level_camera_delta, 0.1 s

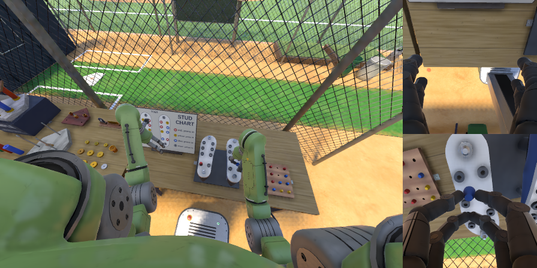R 199 669 288, 5 99 13, -94 1 33, 14, tips 18 -15 147, 18 14 146, -18 5 147, -18 -8 146. L -281 632 349, 0 100 0, 98 0 -18, 126, tips 18 74 147, 18 -74 147, -18 -74 147, -18 74 147. Base. Camera 917, 0 82 57, 100 0 0

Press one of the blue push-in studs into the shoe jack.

R443501507500500501487t500504499i500495498m500494497r500506498 L500500500500500500500 B500500500
